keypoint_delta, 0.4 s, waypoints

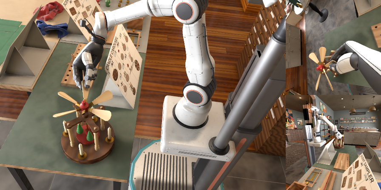R -175 783 754, 20 33 -92, -71 70 10, 0, tips 23 59 176, 30 81 177, 5 77 175, -14 57 94, -30 56 85. Base. Camera 1059, 6 74 67, 100 -9 0

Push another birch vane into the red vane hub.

R464503488538500513538500508t500505498i500497500m500497499r500500500l500500499 B500500500
